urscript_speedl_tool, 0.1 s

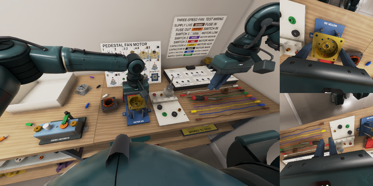R 294 242 280, 0 100 1, -99 0 -15, 15. L -18 372 311, 1 100 0, -98 1 -17, 88. Base. Head -10 45. Camera 474, 0 71 71, 100 0 0

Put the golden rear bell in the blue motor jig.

speedl(in_tool([0.000, 0.000, 0.000, 0.00, 0.00, 0.00]), a=5) # right
rq_move(220) # right
speedl(in_tool([0.005, 0.001, 0.015, 0.00, 0.00, 0.00]), a=5) # left
rq_move(75) # left
set_base([0.000, 0.000, 0.00])
set_head([0.00, 0.00])
